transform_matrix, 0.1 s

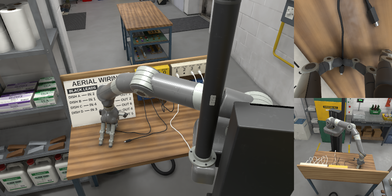R 327 644 5, 0 0 -100, -100 7 0, 0, tips 0 -13 157, 30 117 164, 0 8 160, -30 117 164. Base. Camera -557 218 944, 78 18 -59, 20 -98 -4
matrix: -0.066 -0.998 -0.005 0.327 -0.998 0.066 -0.001 0.644 0.001 0.005 -1.000 0.005; gripper: 0.000; thumb: 0.000 -0.013 0.157; index: 0.030 0.117 0.164; middle: 0.000 0.008 0.160; ring: -0.030 0.117 0.164
base: 0.000 0.000 0.000

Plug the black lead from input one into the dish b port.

matrix: -0.067 -0.998 0.002 0.328 -0.998 0.067 -0.003 0.643 0.003 -0.002 -1.000 0.008; thumb: 0.000 -0.005 0.153; index: 0.030 0.112 0.168; middle: 0.000 -0.005 0.153; ring: -0.030 0.112 0.167
